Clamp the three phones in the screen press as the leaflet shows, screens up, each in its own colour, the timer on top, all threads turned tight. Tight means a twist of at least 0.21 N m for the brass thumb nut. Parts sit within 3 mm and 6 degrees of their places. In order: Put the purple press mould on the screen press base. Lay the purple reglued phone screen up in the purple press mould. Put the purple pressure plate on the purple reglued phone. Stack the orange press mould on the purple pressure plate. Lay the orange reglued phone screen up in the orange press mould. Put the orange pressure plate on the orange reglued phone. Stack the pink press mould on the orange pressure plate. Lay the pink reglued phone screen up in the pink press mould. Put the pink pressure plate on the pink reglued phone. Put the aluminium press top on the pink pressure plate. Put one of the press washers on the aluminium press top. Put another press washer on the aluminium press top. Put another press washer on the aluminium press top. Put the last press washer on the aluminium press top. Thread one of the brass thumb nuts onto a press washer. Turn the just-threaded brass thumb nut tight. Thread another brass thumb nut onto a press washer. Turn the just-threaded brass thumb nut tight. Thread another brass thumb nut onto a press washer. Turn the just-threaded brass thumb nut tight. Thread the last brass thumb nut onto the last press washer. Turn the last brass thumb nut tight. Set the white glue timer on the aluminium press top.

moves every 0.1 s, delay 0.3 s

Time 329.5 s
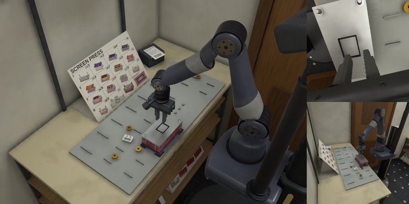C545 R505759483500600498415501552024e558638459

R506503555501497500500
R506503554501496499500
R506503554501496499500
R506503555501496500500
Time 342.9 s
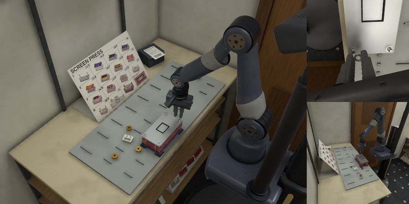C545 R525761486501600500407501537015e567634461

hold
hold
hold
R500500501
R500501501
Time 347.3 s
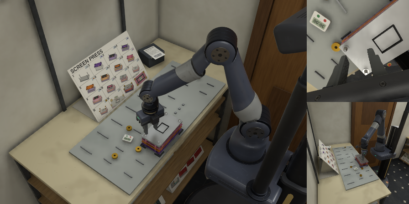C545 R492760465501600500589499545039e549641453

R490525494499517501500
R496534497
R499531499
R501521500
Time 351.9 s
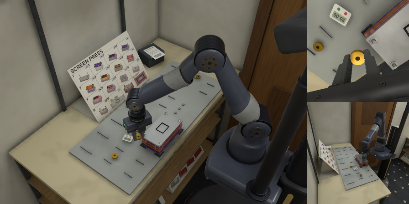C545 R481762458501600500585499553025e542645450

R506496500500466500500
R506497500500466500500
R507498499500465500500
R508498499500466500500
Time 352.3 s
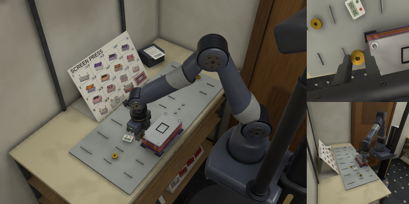C545 R482761457500600501548499588025e544644450

R508498499500466500500
R509499499500466500500
R509499499501466500500
R509499499501466500500
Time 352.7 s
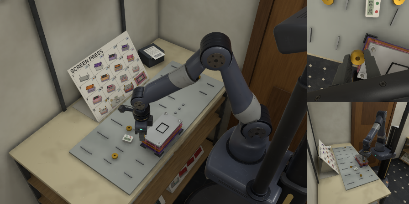C545 R485760457500600500497500600025e546642450

R508499499500466500500
R508499499500466500500
R508500499500466500500
R508500499500466500500
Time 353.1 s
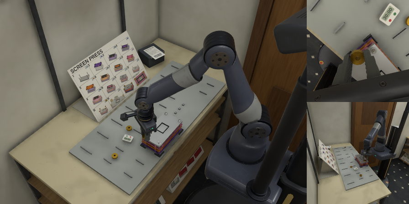C545 R488760456500600501448499585025e549641449

R509499499500466500500
R509499499500467500500
R509499499500466500500
R509500499500466499500
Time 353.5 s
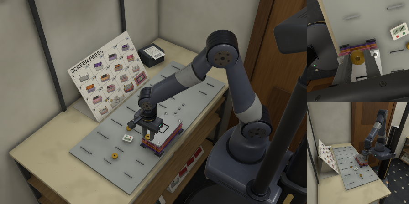C545 R491760456499600500412499548025e551640449

R510500499501466500500
R510500499501466500500
R510500499500466500500
R509500499500466500500
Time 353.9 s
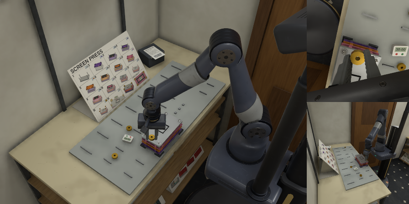C545 R495760455500600499400500498025e553639449

R508501499500466500500
R507501499500466499500
R506502500500467499500
R505502500500470500500
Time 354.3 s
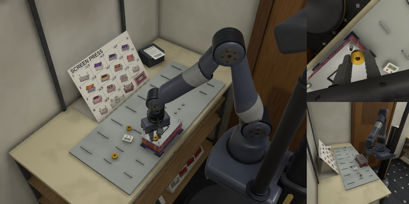C545 R499760455500600500414500448025e555637449

R505504500500478500500
R504505500500487500500
R503504500
hold
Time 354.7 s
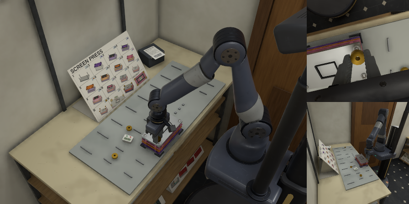C545 R501761454501600499449500414025e556637448

hold
hold
R500502500
R500505501
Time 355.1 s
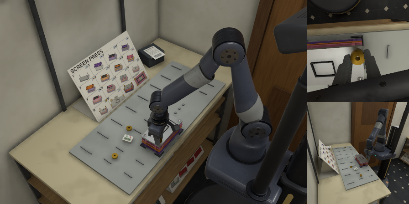C545 R502763454501600500459500409025e555638449

R500507501
R501506500500499501500
R501503500
R501500500500500500500
hold
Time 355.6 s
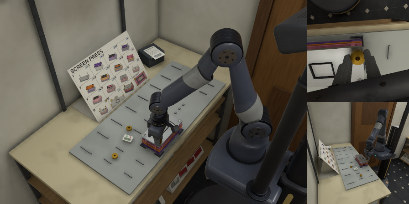C545 R502765454501600500459500409025e553639449

hold
R501500500500521500500
R501500500500543500500
R501500500500552500500
R501500500500553500500
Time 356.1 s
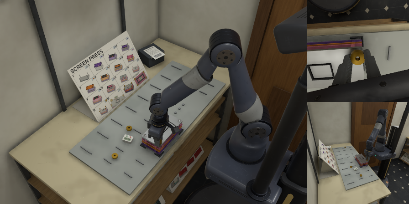C545 R502766454500600500460500408025e553639449

R501500500500554500500
R501500500500555500500
R501500500500556500500
R500500500500554500500
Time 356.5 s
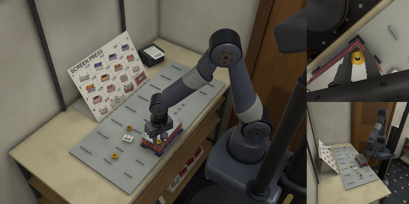C545 R502766454501600500409501458025e553639449

R500500500500555501500
R500500500500555501500
R500500500500555501500
R500500500500555501500
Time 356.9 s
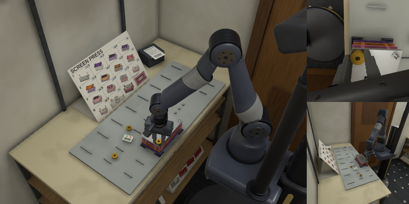C545 R502766454501600500408501539025e552639449

R500500500500555501500
R499500500500555501500
R499499501500556501500
R499499501500556501500
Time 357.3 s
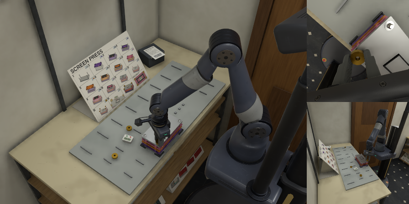C545 R503766454501600500467500594025e553639449

R499499501500554501500
R500499501500554501500
R500499501500554501500
R500499501500554501500
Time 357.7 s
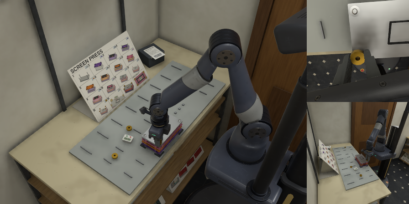C545 R502766454501600500549500587025e552639449

R500499501500554501500
R500499501500555501500
R500499501500556501500
R500499501500555500500
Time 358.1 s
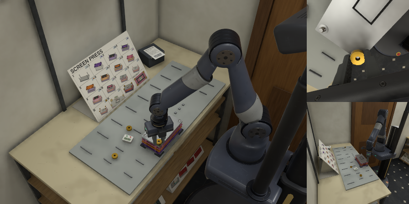C545 R502766454501600499597499524025e552639449

R501499501500555500500
R501499501500555500500
R501499501500554500500
R501499501500547500500
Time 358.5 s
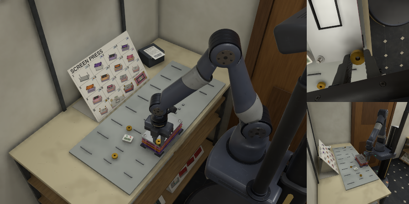C545 R502766454501600499583499444025e552639449

R501499501500529500500
R501499501500510500500
hold
hold
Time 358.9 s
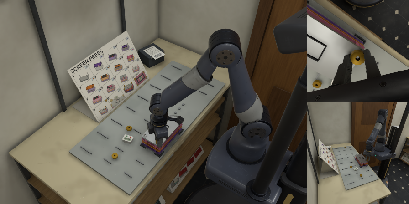C545 R502766454501600499518499402025e552639449

R501499501500500500510
R501499501500500500508
hold
hold
